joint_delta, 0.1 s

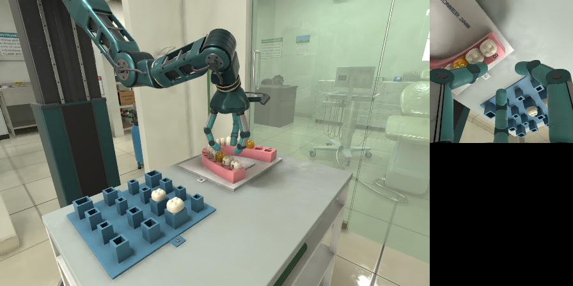R joints -5 38 67 42 -107 94, 557 112 121, -1 0 -100, 24 -97 0, 46, tips 0 -31 152, 27 16 152, -27 16 152. Torso joints 778. Base. Camera 875 -359 321, -58 75 -32, 79 61 -2

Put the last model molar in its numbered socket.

R564483539505475505501t500500500i500500500m500500500 B500500500
